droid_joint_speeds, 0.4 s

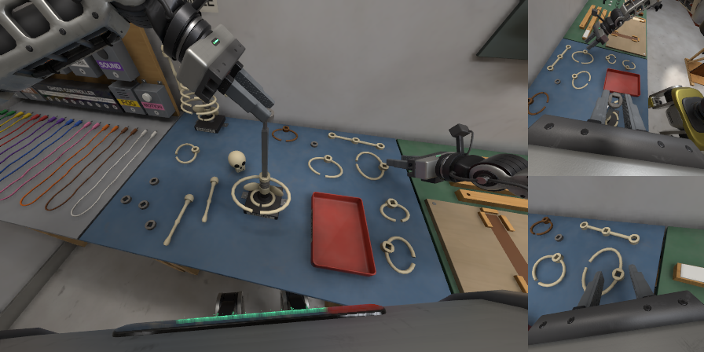R joints 82 92 -114 103 -106 9 9, 456 -447 64, 75 16 -64, 21 -98 0, 45. L joints 89 36 -74 103 -56 66 -40, 383 -23 306, -21 -74 -64, -96 27 0, 25. Torso joints 407. Base. Head -4 53. Camera 114 -5 472, 60 -4 -80, -6 -100 0

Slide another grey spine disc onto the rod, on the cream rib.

[-0.01, -0.03, -0.01, -0.03, -0.06, -0.02, 0.07, 0.59, -0.11, 0.04, -0.04, 0.05, -0.07, -0.07, -0.07, 1.00, 0.000, 0.000, 0.000, 0.000, 0.00, 0.00]
